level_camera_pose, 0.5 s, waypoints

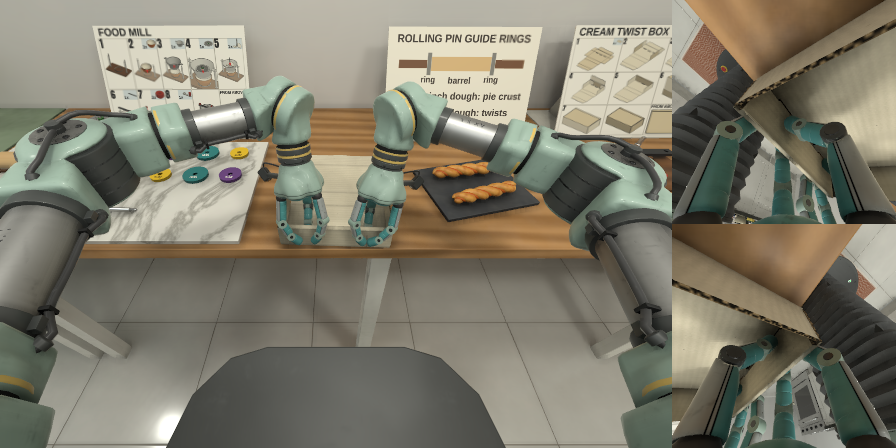R 64 432 365, -17 93 -32, 2 -32 -95, 9, tips 0 -17 150, 6 6 146, -11 6 147. L -57 431 377, 10 94 -31, 8 31 95, 16, tips 0 9 145, 17 -12 149, -15 -11 149. Base. Head 0 46. Camera 464, 0 73 68, 100 0 0
R516608341483593468502468405009t500500500i500500500m500500500 L486608344510594469508531595016t500500500i500500500m500500500 B500500500 E500500

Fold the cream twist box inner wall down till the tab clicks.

R517608343484593466505467406008t500499500i500501500m500501500 L486608345511594467505532594001t500489494i497507498m503507498
